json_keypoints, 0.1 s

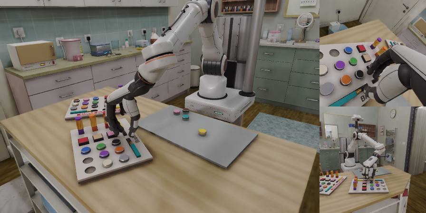R 723 10 54, 0 -1 -100, 20 -98 1, 34, tips 21 39 177, 34 94 178, 9 94 178, -14 59 87, -31 57 78. Base. Camera 1120 524 421, -69 -60 -40, -65 76 -3
{"arm": {"points": [722.3, 11.3, 174.0, 717.1, 36.4, 53.8, 727.9, -16.1, 54.3], "thumb": [21.2, 39.0, 176.9], "index": [34.2, 94.1, 178.2], "middle": [9.1, 93.7, 177.9], "ring": [-13.9, 58.9, 86.6], "little": [-31.3, 57.2, 78.4]}, "base": [0.0, 0.0, 0.000]}

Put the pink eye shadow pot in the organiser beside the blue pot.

{"arm": {"points": [673.0, 14.4, 174.4, 667.4, 39.6, 54.1, 678.1, -13.1, 54.6], "thumb": [21.3, 38.9, 177.0], "index": [34.2, 94.4, 178.2], "middle": [9.0, 93.4, 177.9], "ring": [-14.0, 55.8, 91.6], "little": [-30.2, 56.2, 82.8]}}
